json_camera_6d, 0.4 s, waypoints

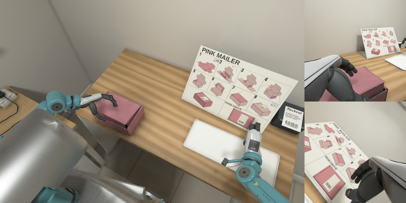R 420 130 805, 41 -16 90, 19 -95 -25, 27, tips 15 26 124, 21 67 125, 4 68 125. L -196 45 860, 62 64 46, -53 77 -35, 67, tips 15 -5 124, 21 -87 125, 4 -88 125. Base. Camera 873, -6 -55 -83
{"right": {"position": [0.420, 0.130, 0.805], "rotation": [-0.893, -0.276, 0.355, 0.192, -0.948, -0.254], "gripper": 0.027, "thumb": [0.015, 0.026, 0.124], "index": [0.021, 0.067, 0.125], "middle": [0.004, 0.068, 0.125]}, "left": {"position": [-0.196, 0.045, 0.860], "rotation": [0.578, 0.028, -0.816, -0.533, 0.771, -0.350], "gripper": 0.067, "thumb": [0.015, -0.005, 0.124], "index": [0.021, -0.087, 0.125], "middle": [0.004, -0.088, 0.125]}, "base": [0.000, 0.000, 0.000]}

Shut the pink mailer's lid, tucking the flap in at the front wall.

{"right": {"position": [0.515, 0.136, 0.795], "rotation": [-0.797, -0.373, 0.475, 0.237, -0.916, -0.323], "gripper": 0.027, "thumb": [0.015, 0.026, 0.124], "index": [0.021, 0.067, 0.125], "middle": [0.004, 0.068, 0.125]}, "left": {"position": [-0.187, 0.009, 0.866], "rotation": [0.454, 0.271, -0.849, -0.690, 0.710, -0.143], "gripper": 0.052, "thumb": [0.015, -0.012, 0.124], "index": [0.021, -0.078, 0.125], "middle": [0.004, -0.080, 0.125]}, "base": [0.000, 0.000, 0.000]}
